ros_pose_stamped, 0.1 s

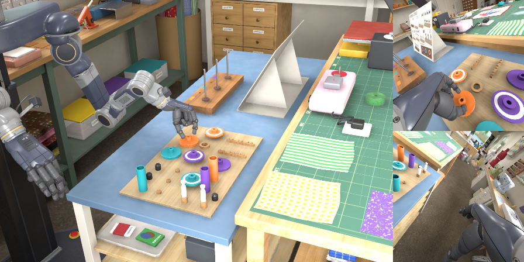R 457 -258 173, 0 0 -100, 100 0 0, 96, tips 15 -12 123, 21 106 124, 4 106 125, -13 107 122, -28 104 102. L 502 307 46, 31 -14 -94, -39 -92 0, 17, tips 15 -24 125, 15 -70 126, 6 -43 74, -10 -40 66, -21 -39 60. Base. Camera 1282 -827 808, -48 73 -48, 85 53 -5
right_pose: {position: {x: 0.4572, y: -0.2580, z: 0.1726}, orientation: {x: -0.707, y: -0.707, z: 0.000, w: 0.001}}
right_gripper: {position: 0.0960}
right_thumb: {thumb_x: 0.0150, thumb_y: -0.0119, thumb_z: 0.1231}
right_index: {index_x: 0.0211, index_y: 0.1056, index_z: 0.1242}
right_middle: {middle_x: 0.0040, middle_y: 0.1062, middle_z: 0.1253}
right_ring: {ring_x: -0.0125, ring_y: 0.1067, ring_z: 0.1216}
right_little: {little_x: -0.0282, little_y: 0.1044, little_z: 0.1022}
left_pose: {position: {x: 0.5023, y: 0.3067, z: 0.0462}, orientation: {x: 0.965, y: -0.197, z: 0.168, w: 0.036}}
left_gripper: {position: 0.0174}
left_thumb: {thumb_x: 0.0150, thumb_y: -0.0240, thumb_z: 0.1250}
left_index: {index_x: 0.0154, index_y: -0.0698, index_z: 0.1256}
left_middle: {middle_x: 0.0064, middle_y: -0.0430, middle_z: 0.0743}
left_ring: {ring_x: -0.0098, ring_y: -0.0403, ring_z: 0.0664}
left_little: {little_x: -0.0214, little_y: -0.0393, little_z: 0.0596}
base: {forward: 0.0000, left: 0.0000, turn_left: 0.000}

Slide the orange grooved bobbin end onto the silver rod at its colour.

right_pose: {position: {x: 0.4572, y: -0.2579, z: 0.1726}, orientation: {x: -0.707, y: -0.707, z: 0.000, w: 0.001}}
left_pose: {position: {x: 0.5031, y: 0.3067, z: 0.0345}, orientation: {x: 0.965, y: -0.197, z: 0.169, w: 0.035}}
left_gripper: {position: 0.0167}
left_index: {index_x: 0.0152, index_y: -0.0686, index_z: 0.1252}
left_middle: {middle_x: 0.0063, middle_y: -0.0433, middle_z: 0.0744}
left_ring: {ring_x: -0.0100, ring_y: -0.0405, ring_z: 0.0664}
left_little: {little_x: -0.0211, little_y: -0.0396, little_z: 0.0589}
